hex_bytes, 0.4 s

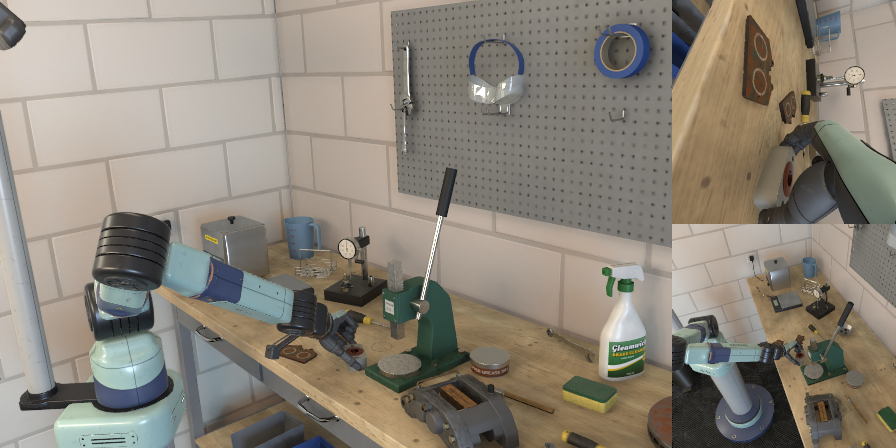R -7 650 1296, 62 78 12, -13 -5 99, 73, tips 15 3 125, 24 90 125, 6 91 125, -10 40 66, -21 39 59. Camera 668, -2 26 97, 100 7 0

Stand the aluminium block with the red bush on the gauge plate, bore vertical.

7F086C78C8008008006B28139247D17F67747F78017707EA8027FE7CB80A8087E3
